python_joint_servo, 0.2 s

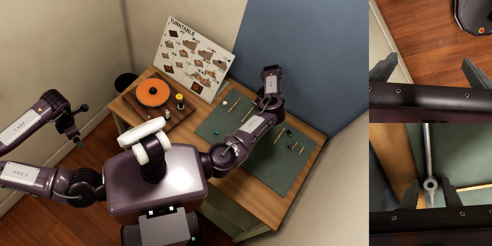R joints 90 61 -122 42 -67 23 -138, 462 -637 30, 0 0 -100, -55 84 0, 38. L joints 134 68 -129 125 -84 14 72, 384 300 189, 0 0 -100, -94 -34 0, 110. Torso joints 756. Base. Camera -205 13 1293, 45 -15 -88, -22 -97 6
right.servo_j([1.563, 1.069, -2.133, 0.729, -1.165, 0.410, -2.406])
right.gripper.move(0.038)
left.servo_j([2.340, 1.188, -2.245, 2.179, -1.460, 0.244, 1.261])
left.gripper.move(0.110)
torso.move(0.756)
base.move(0.000, 0.000, 0.000)

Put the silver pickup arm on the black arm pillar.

right.servo_j([1.566, 1.075, -2.130, 0.741, -1.166, 0.403, -2.403])
